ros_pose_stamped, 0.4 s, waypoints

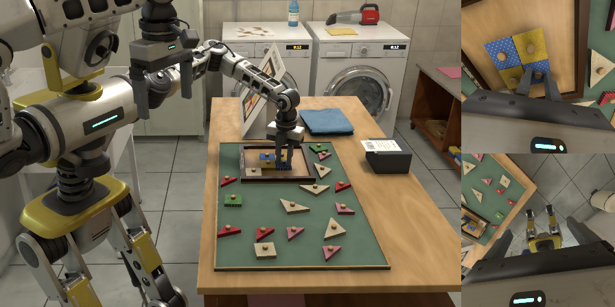R 340 -33 438, 0 0 -100, 0 -100 0, 110. L 311 528 42, 0 0 -100, 99 13 0, 25. Base. Camera 876 -600 743, -50 72 -48, 83 56 -1
right_pose: {position: {x: 0.3400, y: -0.0329, z: 0.4381}, orientation: {x: -1.000, y: 0.000, z: 0.000, w: 0.001}}
right_gripper: {position: 0.1100}
left_pose: {position: {x: 0.3106, y: 0.5277, z: 0.0415}, orientation: {x: -0.660, y: -0.751, z: 0.001, w: 0.002}}
left_gripper: {position: 0.0254}
base: {forward: 0.0000, left: 0.0000, turn_left: 0.000}

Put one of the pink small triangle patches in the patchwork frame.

right_pose: {position: {x: 0.3400, y: -0.0328, z: 0.4375}, orientation: {x: -1.000, y: 0.001, z: 0.000, w: 0.001}}
left_pose: {position: {x: 0.3163, y: 0.5195, z: 0.0565}, orientation: {x: -0.665, y: -0.747, z: 0.000, w: 0.002}}
base: {forward: -0.0003, left: 0.0000, turn_left: 0.000}
